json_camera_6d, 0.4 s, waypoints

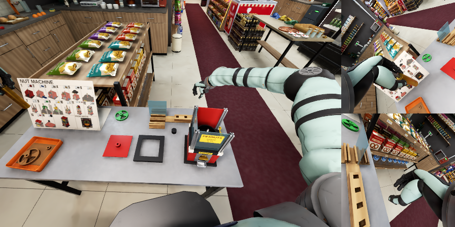R 160 -108 743, -1 66 75, -54 -64 55, 24, tips 12 21 104, 18 58 106, 3 57 105. L -490 -74 369, -2 66 75, -5 75 -66, 12, tips 13 -25 105, 18 -52 105, 3 -49 105. Base. Head -12 45. Camera 670, 2 -66 -75
{"right": {"position": [0.160, -0.108, 0.743], "rotation": [-0.841, 0.398, -0.367, -0.541, -0.636, 0.549], "gripper": 0.024, "thumb": [0.012, 0.021, 0.104], "index": [0.018, 0.058, 0.106], "middle": [0.003, 0.057, 0.105]}, "left": {"position": [-0.490, -0.074, 0.369], "rotation": [0.998, 0.053, -0.023, -0.055, 0.751, -0.658], "gripper": 0.012, "thumb": [0.013, -0.025, 0.105], "index": [0.018, -0.052, 0.105], "middle": [0.003, -0.049, 0.105]}, "base": [0.000, 0.000, 0.000], "head": [-0.208, 0.787]}

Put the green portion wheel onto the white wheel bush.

{"right": {"position": [0.160, -0.107, 0.742], "rotation": [-0.841, 0.397, -0.368, -0.541, -0.637, 0.549], "gripper": 0.024, "thumb": [0.012, 0.021, 0.104], "index": [0.018, 0.059, 0.106], "middle": [0.003, 0.057, 0.105]}, "left": {"position": [-0.490, -0.074, 0.367], "rotation": [0.998, 0.054, -0.022, -0.055, 0.751, -0.658], "gripper": 0.000, "thumb": [0.015, -0.040, 0.100], "index": [0.017, -0.039, 0.101], "middle": [0.004, -0.045, 0.103]}, "base": [0.004, 0.033, 0.140], "head": [-0.206, 0.787]}
